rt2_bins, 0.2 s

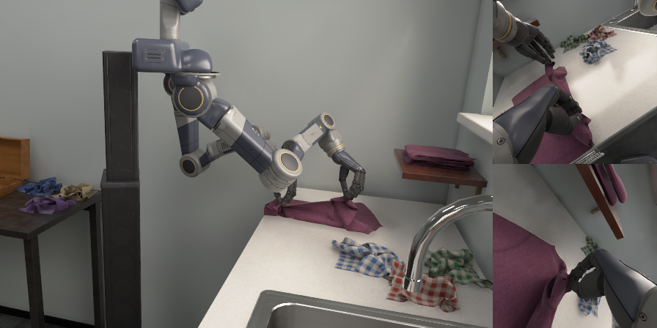R 574 -197 1015, -15 -23 -96, 84 -54 0, 0, tips 16 38 125, 22 53 126, 8 50 125, -12 47 121, -28 49 109. L 383 -103 971, -16 -23 -96, -82 57 0, 0, tips 19 -45 121, 23 -59 127, 5 -54 125, -12 -49 121, -28 -50 109. Base. Camera -73 -1368 1442, 25 93 -25, 97 -24 5

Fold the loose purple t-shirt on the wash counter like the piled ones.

0 136 142 119 121 133 140 255 128 128 128 128 128 128 128 128 128 128 128 128 128 128 128 131 135 125 121 134 129 255 128 128 128 128 128 128 128 128 128 128 128 128 128 128 128 128 128 128
